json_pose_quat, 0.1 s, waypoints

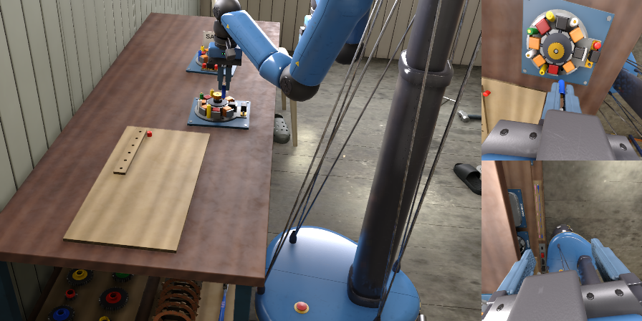R 178 -493 108, 0 0 -100, -94 -33 0, 94. L 414 -70 129, 0 0 -100, -98 -19 0, 11. Base. Camera 111 1288 783, 14 -82 -55, -98 -21 5
{"right": {"position": [0.178, -0.493, 0.108], "rotation": [0.001, -0.815, 0.580, 0.001], "gripper": 0.094}, "left": {"position": [0.414, -0.070, 0.129], "rotation": [0.001, -0.770, 0.638, -0.002], "gripper": 0.011}, "base": [0.000, 0.000, 0.000]}

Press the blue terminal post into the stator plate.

{"right": {"rotation": [0.001, -0.817, 0.576, 0.001]}, "left": {"position": [0.414, -0.070, 0.089], "rotation": [-0.001, -0.771, 0.637, -0.002], "gripper": 0.000}, "base": [0.000, 0.000, -0.001]}
